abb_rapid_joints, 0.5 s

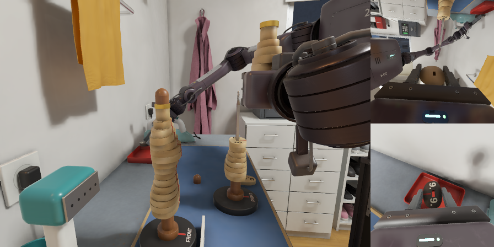R joints 78 65 -113 67 -10 7 -87, 681 -481 77, 70 11 -71, 16 -99 0, 48. L joints 84 59 -101 91 -3 78 69, 499 108 333, -35 -94 0, 94 -35 0, 55. Torso joints 836. Base. Camera 731 435 350, -23 -95 -21, -97 24 -2
T_ROB_R: MoveAbsJ [78.1,64.7,-112.7,67.5,-10.0,7.1,-87.0], vmax, fine, tool0;
T_ROB_R: g_MoveTo 47.5;
T_ROB_L: MoveAbsJ [83.9,59.1,-101.5,90.9,-2.8,78.1,68.8], vmax, fine, tool0;
T_ROB_L: g_MoveTo 54.9;
Set_torso [835.6];
Set_base [0.0,0.0,0.0];

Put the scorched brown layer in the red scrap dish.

T_ROB_R: MoveAbsJ [78.1,64.6,-112.6,67.9,-10.1,6.7,-86.9], vmax, fine, tool0;
T_ROB_R: g_MoveTo 37.9;
T_ROB_L: g_MoveTo 45.2;
Set_base [0.0,-0.1,0.0];
